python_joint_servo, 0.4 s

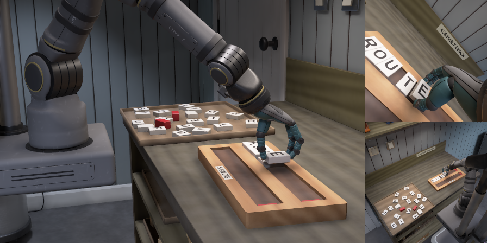R joints 51 29 21 106 32 17 -61, 499 -213 59, 0 0 -100, 100 -5 0, 42, tips 11 11 104, 18 65 105, 3 66 105. Torso joints 519. Base. Camera 93 -1165 369, 21 95 -23, 98 -22 -3
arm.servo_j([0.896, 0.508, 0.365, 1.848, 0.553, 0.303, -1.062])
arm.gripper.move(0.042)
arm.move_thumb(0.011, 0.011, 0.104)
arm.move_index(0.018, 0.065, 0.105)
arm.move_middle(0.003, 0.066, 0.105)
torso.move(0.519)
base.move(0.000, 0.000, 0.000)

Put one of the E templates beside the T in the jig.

arm.servo_j([0.892, 0.525, 0.365, 1.853, 0.558, 0.274, -1.059])
arm.gripper.move(0.028)
arm.move_thumb(0.013, 0.026, 0.102)
arm.move_index(0.017, 0.056, 0.104)
arm.move_middle(0.003, 0.060, 0.104)
